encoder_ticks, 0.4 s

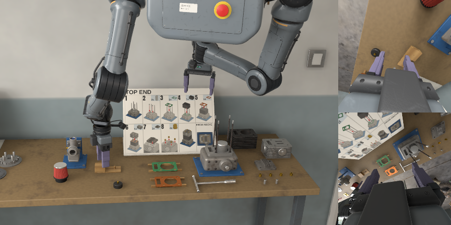R joints 16 -6 -53 89 35 -107 19, 387 65 332, 0 0 -100, 0 -100 0, 94. L joints -33 0 28 90 -28 -57 128, 134 390 87, 0 -1 -100, 79 61 0, 54. Torso joints 756. Base. Camera -1300 -181 927, 90 20 -38, 23 -97 3
2230,1983,1441,3066,2449,835,2263,94,1668,2042,2369,3077,1724,1399,3503,54,756,0,0,2048

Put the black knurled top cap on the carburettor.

2230,1982,1441,3065,2449,837,2262,94,1654,1931,2326,3032,1943,1474,3619,54,757,0,0,2048
